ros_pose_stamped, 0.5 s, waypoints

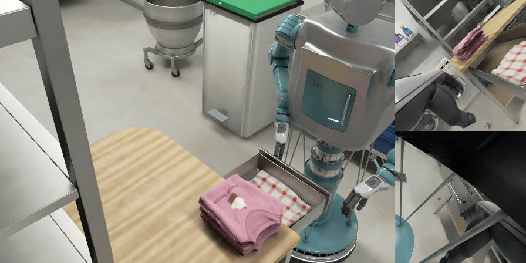R 191 -123 706, 2 2 -100, 88 48 3, 96, tips 15 -12 123, 21 105 124, 4 106 125. L 350 283 818, 25 -5 -97, -95 19 -26, 60, tips 15 -9 124, 21 -84 125, 4 -84 125. Base. Camera 1331 577 1848, -54 -57 -62, -73 68 0
right_pose: {position: {x: 0.1911, y: -0.1233, z: 0.7056}, orientation: {x: 0.509, y: 0.861, z: 0.014, w: 0.005}}
right_gripper: {position: 0.0960}
right_thumb: {thumb_x: 0.0150, thumb_y: -0.0120, thumb_z: 0.1228}
right_index: {index_x: 0.0212, index_y: 0.1055, index_z: 0.1243}
right_middle: {middle_x: 0.0040, middle_y: 0.1064, middle_z: 0.1252}
left_pose: {position: {x: 0.3503, y: 0.2831, z: 0.8184}, orientation: {x: -0.630, y: 0.766, z: -0.102, w: 0.082}}
left_gripper: {position: 0.0600}
left_thumb: {thumb_x: 0.0150, thumb_y: -0.0091, thumb_z: 0.1244}
left_index: {index_x: 0.0210, index_y: -0.0841, index_z: 0.1252}
left_middle: {middle_x: 0.0038, middle_y: -0.0840, middle_z: 0.1251}
base: {forward: 0.0000, left: 0.0000, turn_left: 0.000}

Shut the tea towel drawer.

right_pose: {position: {x: 0.1967, y: -0.1235, z: 0.7046}, orientation: {x: 0.509, y: 0.861, z: 0.018, w: 0.006}}
right_thumb: {thumb_x: 0.0150, thumb_y: -0.0122, thumb_z: 0.1227}
right_index: {index_x: 0.0211, index_y: 0.1054, index_z: 0.1243}
right_middle: {middle_x: 0.0041, middle_y: 0.1057, middle_z: 0.1251}
left_pose: {position: {x: 0.3499, y: 0.2833, z: 0.8174}, orientation: {x: -0.630, y: 0.765, z: -0.101, w: 0.081}}
left_gripper: {position: 0.0602}
left_thumb: {thumb_x: 0.0152, thumb_y: -0.0097, thumb_z: 0.1243}
left_index: {index_x: 0.0210, index_y: -0.0843, index_z: 0.1252}
left_middle: {middle_x: 0.0038, middle_y: -0.0842, middle_z: 0.1251}
base: {forward: 0.0000, left: -0.0001, turn_left: 0.000}
